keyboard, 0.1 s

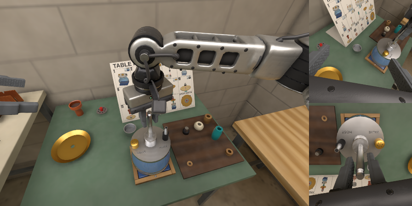R -14 309 258, 0 100 0, -88 0 -47, 25. L -290 194 237, 58 57 58, 71 0 -71, 110. Base. Head 0 43. Camera 559, 0 68 73, 100 0 0

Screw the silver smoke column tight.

R> q9
